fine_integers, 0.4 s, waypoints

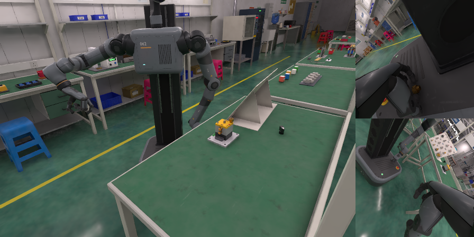R 399 -367 761, 24 -11 -96, -16 98 -15, 36, tips 17 10 114, 27 82 115, 6 44 74, -13 40 67. L 25 131 252, 0 0 -100, -28 96 0, 16, tips 17 -24 107, 26 -69 109, 6 -44 75, -13 -40 66. Base. Camera 1240 224 1163, -88 -10 -46, -9 100 -5
39932,-36714,76103,-2552,28879,-1880,3632,1708,1012,11369,2706,8234,11538,560,4353,7450,-1310,4014,6665,2531,13078,25152,4391,-31078,68,1584,1747,-2387,10722,2594,-6851,10883,560,-4391,7501,-1307,-3973,6628,0,0,0

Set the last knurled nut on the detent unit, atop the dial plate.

39935,-36724,76163,-2546,28934,-1777,3593,1729,1160,11305,2688,8204,11508,560,4356,7366,-1311,4013,6675,2529,13089,25155,4391,-31079,67,680,1748,-2883,10726,2557,-5964,10882,560,-4369,7529,-1347,-4014,6648,11,0,5
